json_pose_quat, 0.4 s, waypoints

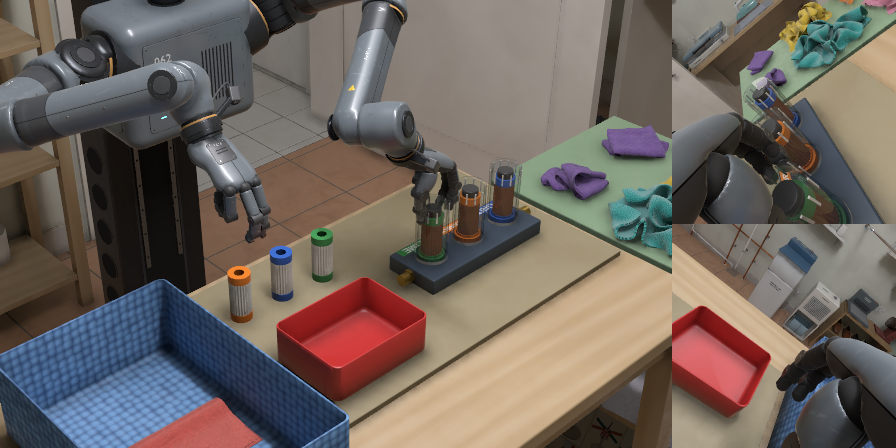R 535 -199 1070, 0 -1 -100, 100 0 0, 66, tips 17 5 124, 27 87 125, 6 88 124, -13 40 67. L 598 158 976, 0 0 -100, 12 -99 0, 49, tips 19 -14 124, 26 -79 125, 6 -79 124, -14 -43 56. Base. Camera 1738 -1019 1990, -64 54 -54, 65 76 -1
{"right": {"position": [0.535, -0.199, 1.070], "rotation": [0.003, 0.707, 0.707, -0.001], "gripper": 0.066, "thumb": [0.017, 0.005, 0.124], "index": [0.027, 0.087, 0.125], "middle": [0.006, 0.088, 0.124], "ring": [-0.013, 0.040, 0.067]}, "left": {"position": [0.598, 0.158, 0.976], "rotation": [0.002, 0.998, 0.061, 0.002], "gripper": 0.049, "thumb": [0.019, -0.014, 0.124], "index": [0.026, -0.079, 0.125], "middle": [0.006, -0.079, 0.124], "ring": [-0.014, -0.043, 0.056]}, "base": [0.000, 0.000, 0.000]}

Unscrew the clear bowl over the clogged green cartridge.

{"right": {"position": [0.534, -0.198, 1.071], "rotation": [0.000, 0.707, 0.707, 0.000], "gripper": 0.067, "middle": [0.006, 0.088, 0.125]}, "left": {"position": [0.597, 0.158, 0.979], "rotation": [-0.003, 0.967, 0.255, -0.001], "gripper": 0.034, "thumb": [0.021, -0.053, 0.113], "index": [0.024, -0.057, 0.120], "middle": [0.006, -0.059, 0.118], "ring": [-0.013, -0.043, 0.056]}, "base": [0.000, 0.000, -0.001]}
